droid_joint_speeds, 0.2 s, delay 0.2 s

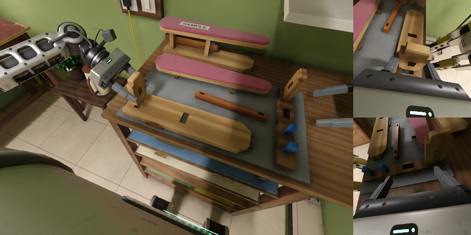R joints 46 33 -15 57 -90 100 -85, 531 -259 872, 2 82 -57, 100 -3 0, 110. L joints 21 68 -25 100 -57 78 -80, 383 251 893, -3 -82 -57, -100 4 -1, 58. Torso joints 368. Base. Head 21 55. Camera 108 26 1230, 54 21 -82, 36 -93 0

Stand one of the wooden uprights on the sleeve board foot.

[-0.01, 0.01, 0.01, 0.02, 0.01, 0.00, 0.01, 0.00, -0.01, 0.01, 0.01, 0.02, 0.01, -0.01, 0.00, 0.57, 0.000, 0.030, 0.000, 0.10, 0.00, 0.00]
